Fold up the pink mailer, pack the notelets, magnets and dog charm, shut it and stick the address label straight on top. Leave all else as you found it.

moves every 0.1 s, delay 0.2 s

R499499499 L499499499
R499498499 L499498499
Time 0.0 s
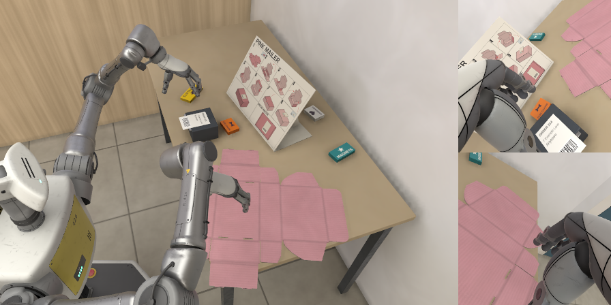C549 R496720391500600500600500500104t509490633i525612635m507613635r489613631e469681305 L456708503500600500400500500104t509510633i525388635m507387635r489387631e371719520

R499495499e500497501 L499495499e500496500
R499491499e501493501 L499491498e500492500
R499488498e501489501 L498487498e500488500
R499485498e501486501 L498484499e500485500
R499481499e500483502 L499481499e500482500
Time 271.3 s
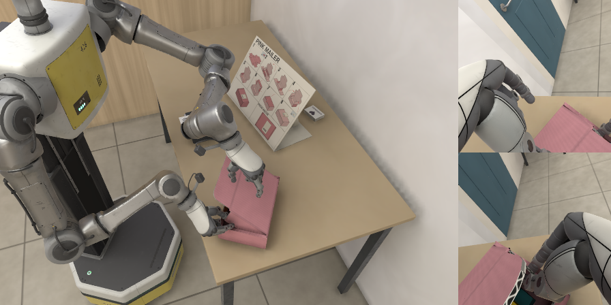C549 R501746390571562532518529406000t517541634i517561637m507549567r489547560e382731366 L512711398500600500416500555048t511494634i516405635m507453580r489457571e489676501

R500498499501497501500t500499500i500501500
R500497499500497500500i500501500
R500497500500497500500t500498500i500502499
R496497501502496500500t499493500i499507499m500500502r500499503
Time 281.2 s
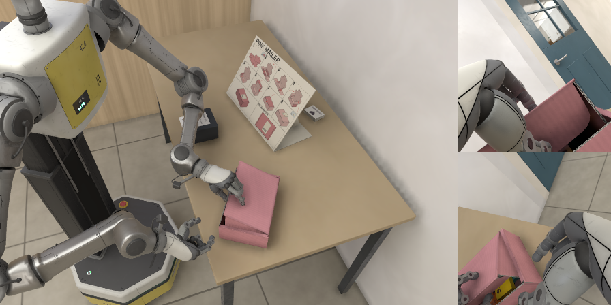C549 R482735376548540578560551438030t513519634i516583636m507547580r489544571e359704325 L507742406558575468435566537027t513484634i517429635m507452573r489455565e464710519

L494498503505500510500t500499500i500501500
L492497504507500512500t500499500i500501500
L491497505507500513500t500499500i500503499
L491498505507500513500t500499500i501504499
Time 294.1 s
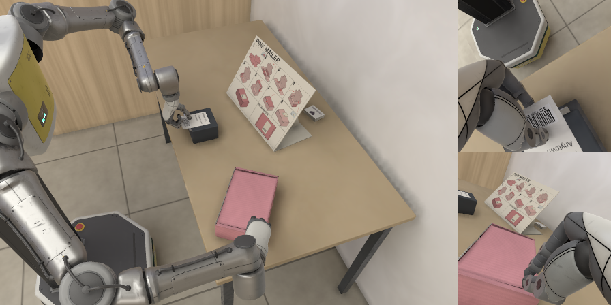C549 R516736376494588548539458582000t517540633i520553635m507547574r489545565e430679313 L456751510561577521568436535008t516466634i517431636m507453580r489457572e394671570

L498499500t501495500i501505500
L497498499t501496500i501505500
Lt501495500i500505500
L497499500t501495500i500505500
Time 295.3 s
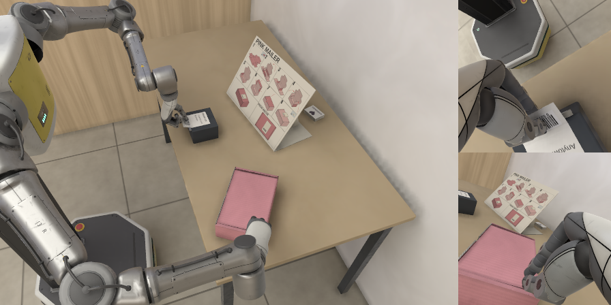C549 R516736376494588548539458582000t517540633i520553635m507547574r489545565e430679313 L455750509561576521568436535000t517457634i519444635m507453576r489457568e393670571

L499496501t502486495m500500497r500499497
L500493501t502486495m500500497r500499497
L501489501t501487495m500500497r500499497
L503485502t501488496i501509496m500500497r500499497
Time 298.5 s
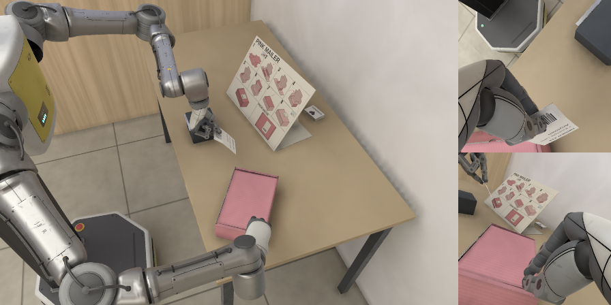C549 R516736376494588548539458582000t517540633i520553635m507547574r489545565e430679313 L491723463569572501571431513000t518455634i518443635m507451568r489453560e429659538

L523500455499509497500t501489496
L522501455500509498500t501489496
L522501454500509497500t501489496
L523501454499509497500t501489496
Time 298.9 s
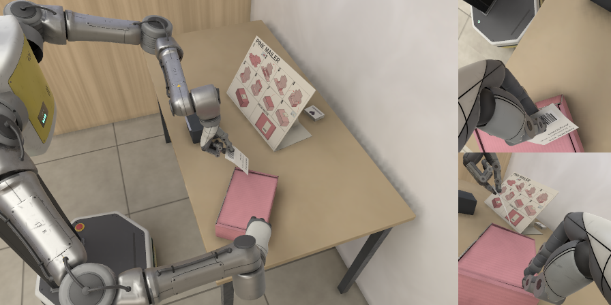C549 R516736376494588548539458582000t517540633i520553635m507547574r489545565e430679313 L503724439571570491571429503000t518455634i518443635m507451568r489453560e439659513

L523500456499508497500t501489496
L519499462499507497500t501489496
L514499471500506498500t501489496
L507499485t500489496
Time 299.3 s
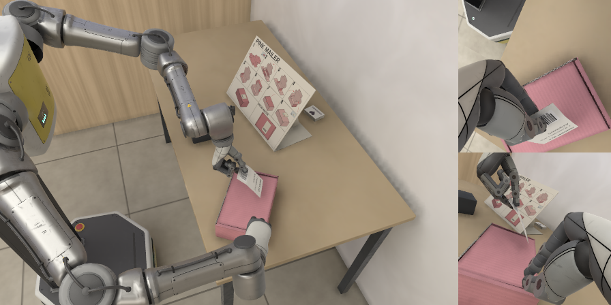C549 R516736375494588548539458582000t517540633i520553635m507547574r489545565e430679313 L512725421571568483568427495000t518455634i518443635m507451568r489453560e441659496

L501499496499501499500t500489496
L499499502t500489496
Lt500489496
Lt500489496
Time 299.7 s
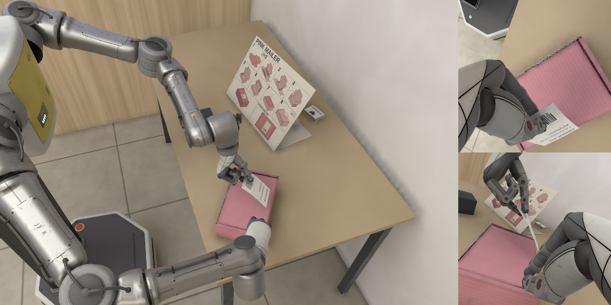C549 R516736375494588548539458582000t517540633i520553635m507547574r489545565e430679313 L515725415571567480567426493000t518455634i518443635m507451568r489453560e441658486

Lt500489496
L499502501t500489496
L499507502t500489496
L498512502500501500500t500489496
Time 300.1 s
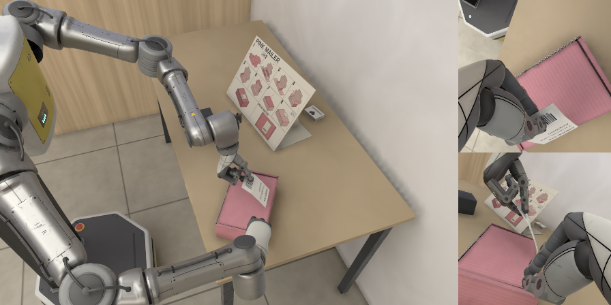C549 R516736375494588548539458582000t517540633i520553635m507547574r489545565e430679313 L516725415571567480567426493000t518455634i518443635m507451568r489453560e441659486

L498515502t500489496
L498514501t500489496
L497511501t500489496
L495509502t500489496
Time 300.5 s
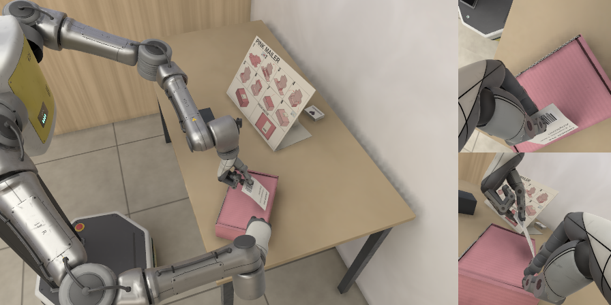C549 R516736376494588548539458582000t517540633i520553635m507547574r489545565e430679313 L516731416571567479567426492000t518455634i518443635m507451568r489453560e440661485

L492508503t500489496
R500499507 L491508504t500489496
R503501517 L491508504t500489496
R507503528 L492509503500501500500t500489496
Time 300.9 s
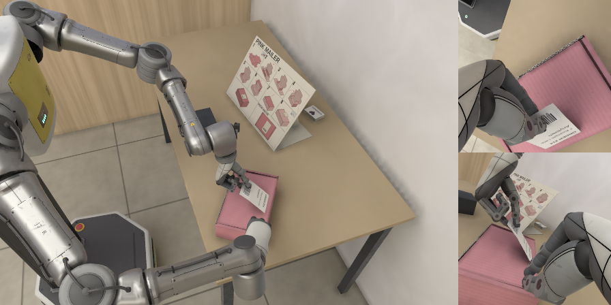C549 R516736376494588548539458582000t517540633i520553635m507547574r489545565e430679313 L513736416571567479567426492000t518455634i518443635m507451568r489453560e439665487

R511504536 L493510503t500489496
R511504540 L493510502t500489496
R511504541i500502500 L493510502t500489496
R511504541e520504529 L494510502t500489496
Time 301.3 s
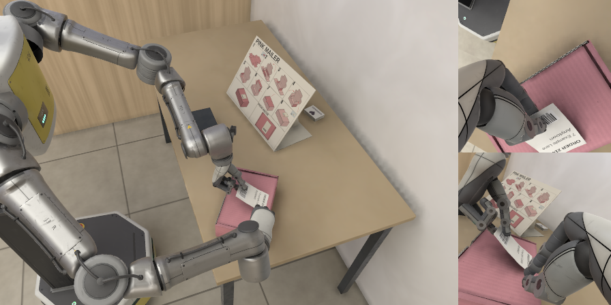C549 R520738388494588548539458582000t517540633i520553635m507547574r489545565e434682319 L511740417571567479567426491000t518455634i518443635m507451568r489453560e438667488

R511504541 L495510502t500489496
R510505535 L496509502t500489496
R507507526 L497507501t500489496
R503509515 L497504501t500488496
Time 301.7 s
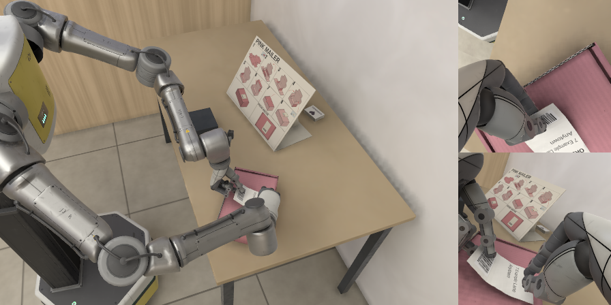C549 R526741408494588548539458582000t517540633i520553635m507547574r489545565e443684333 L509745418571567479567426491000t518455634i518443635m507451568r489453560e437671488

R499510507 Lt500488496
R498511502 Lt500489496
R498511500500500500500 Lt500489496
R498510500 Lt500489496
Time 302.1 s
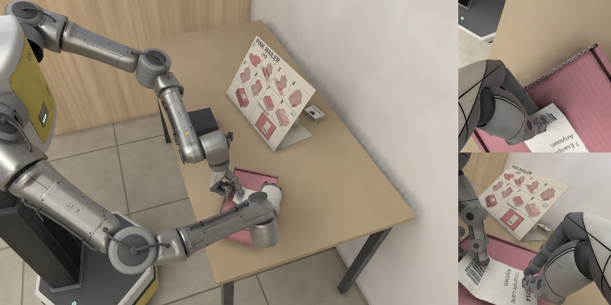C549 R527746412494588548539458582000t517540633i520553635m507547574r489545565e444687339 L509747418571567479567426491000t518455634i518443635m507451568r489453560e437672488

R499508501 Lt500489496
R498508501t503517494i502487493 Lt500489496
Rt506529485i506471482m500500499r500500499 Lt500489496
Rt508535479i505463473m500500497r500501498 Lt500489496
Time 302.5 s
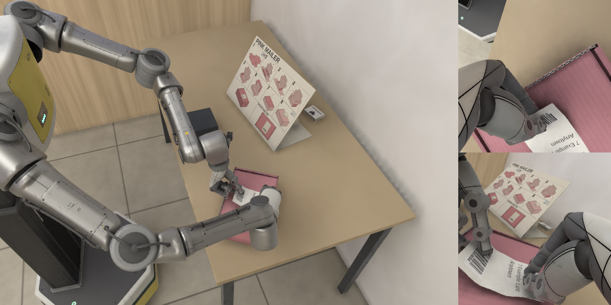C549 R527748411494587548539458582000t518543632i520554635m507547574r489545565e445688341 L509747418571567479567426491000t518455634i518443635m507451568r489453560e437672488

Rt506528482i502468478m500500497r500501497 Lt500489496
Rt504520488i506472483m500500497r500501497 Lt500489496
Rt497484503i501505502m500500509r500498508 Lt500489496
Rt498488504i501504502 Lt500489496
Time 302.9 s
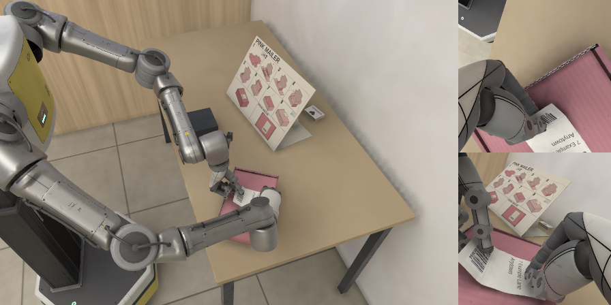C549 R527749411494588548539458582000t519549629i518556635m507548571r489545563e445689341 L509747418571567479567426491000t518455634i518443635m507451568r489453560e437672488

Ri501502502 L499498502t500489496
Rt498489505 Lt500489496
Ri500497499 Lt500489496
Rt498490504 Lt500489496
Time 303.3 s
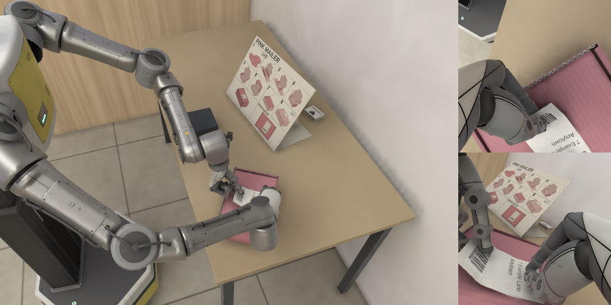C549 R527749412494587548539458582000t518547630i519560637m507547580r489543571e445689341 L509746418571567479567426491000t518455634i518443635m507451568r489453560e437672488

Rt498491504i499498499 Lt500489496
Lt500491497i501507498
Lt500497499i501502499
Lt500501500i500500499
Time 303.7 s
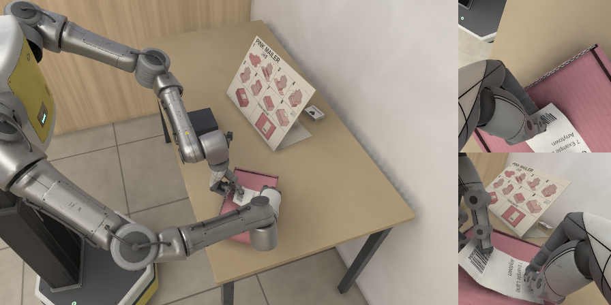C549 R527749412494587548539457582000t518546630i518558636m507547580r489543571e445688341 L509746418571567479567426491000t518455634i518443635m507451568r489453560e437672488

Rt498492503 Li500499500
L499499502t500501500
Rt498491503i501500500 Lt500501500i500499500
Lt500503500i500498500
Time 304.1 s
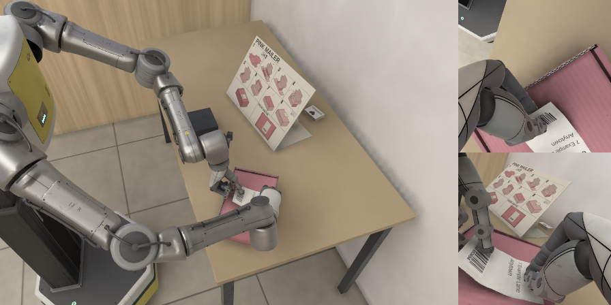C549 R527749412494587548539457582000t518547631i518558636m507547580r489543571e445688341 L509746418571567479567426491000t517456634i518441635m507452568r489453560e437672488

Lt499508500i499492500m500501503r500501503
Rt498486503 Lt498510500i498488500m500501505r500503506
Rt500501498i502484493m500500498r500500499 Lt498509500i498487499m500503506r500503508
Rt503515491i506469483m500500496r500500497 Li498489499m500501507r500502507
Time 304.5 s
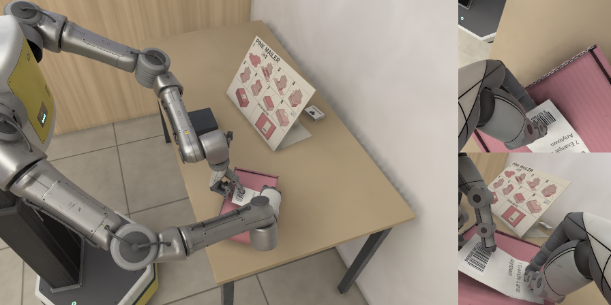C549 R527749412494587548539457582000t518547631i519558636m507547580r489543571e445688341 L509746418571567479567426491001t517461634i517436635m507452569r489454561e437672489

Rt506526483i509460472r500500497 Li499491500m500499505r500500505
Rt505523486i508465477m500500497r500500497 Li499491501m500499504r500500503
Rt506526485i510463475m500500497r500500497 Li499492502
Ri509462475m500500497r500500497 L496500501m499500502
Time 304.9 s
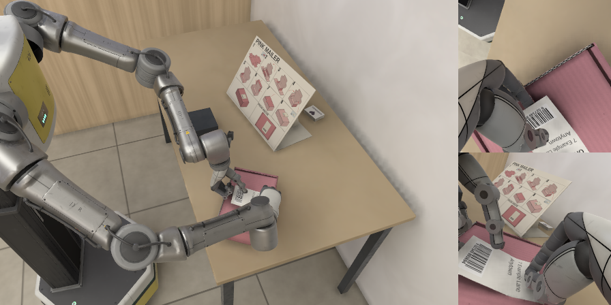C549 R527749412494587548539457582000t519547628i518554635m507548577r489543568e445689341 L509746418571567479567426491010t516468634i517430633m507453577r489456570e437671488

Rt505526486m500500497r500500497 Li498492502m499500502
Rt505527486i509461474m500500497r500501497 L496501502i498493502
Rm500500497r500501497 L494501502
Rt506527486m500500497r500501497 L493501502
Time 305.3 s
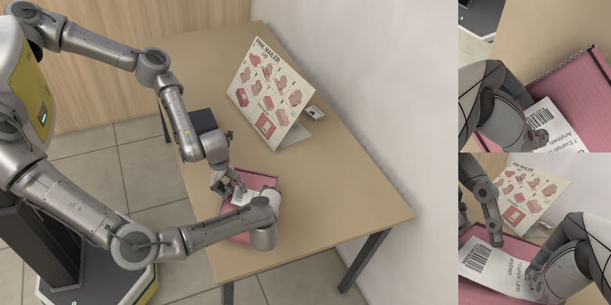C549 R527749412494587548539457582000t519547628i518554635m507548573r489544565e445689341 L509746418571567479567426491011t515468634i516429634m507454579r489457571e437671489

Rt505524488i509463477m500500497r500501497 L491502503i499493502
Rt504516492i507470484m500500497r500501497 L489502504e500500507
Rt502509496i505478490m500501497r500501497 L488502505
Rt502511495i505476488m500501497r500501498 L486501505
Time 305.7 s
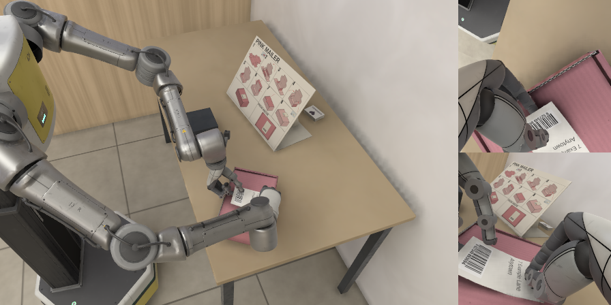C549 R527749412494587548539457582000t519548629i518555635m507548568r489545560e444689341 L505746419571567479567426491010t515468634i516431635m506454580r489457571e437672492

Rt505525487i509462476m500501499r500502500 L483499506i498491501
Rt506527485i510460473 L480495506
Rt506528485m500500501r500500501 L476487508
Ri509459473 L474480508i500501500
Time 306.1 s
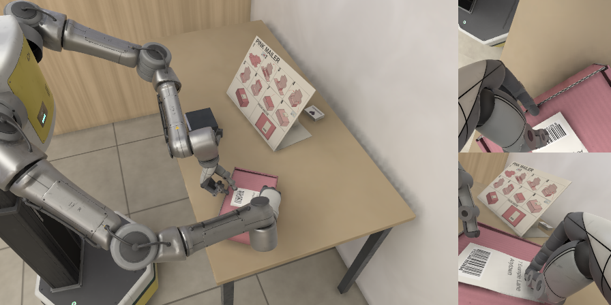C549 R527749412494587548539457582000t519547629i518555635m507549566r489547559e445689341 L500746421571567479567426491012t515468634i516427636m506453580r489457571e437672497

L477479507i501507499
L482482506i501507499
L489490503i501505499
Rt503528485i509458473
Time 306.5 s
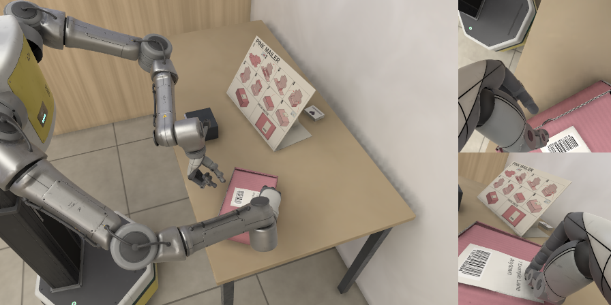C549 R527749411494587548539458582000t519548629i518555635m507549567r489547559e444689341 L489737424571567479567426492012t515468634i516428636m506453580r489457571e437669508

Rt503528485r500500501 L499499501
Rt503528485
Rt498491506i500499500m499498513r500497512
R497498502t498494506
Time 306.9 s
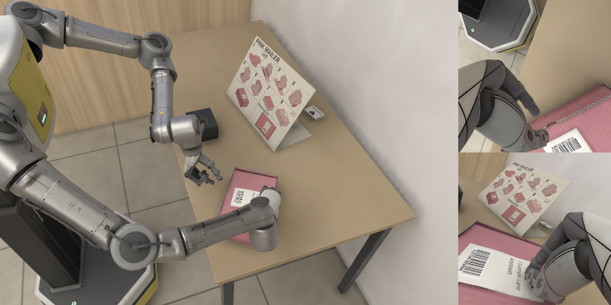C549 R527749411494587548539458582000t519549629i518556636m507549567r489547560e445689341 L488736424571567479567426491011t515468634i517430635m506453580r489457571e437669508

R495494502
R491492503t499498503
R486490504t501513495i504478492m500500499r500500499e495497487
R482490505t503522490i505474489m501500497r500500497e494497485
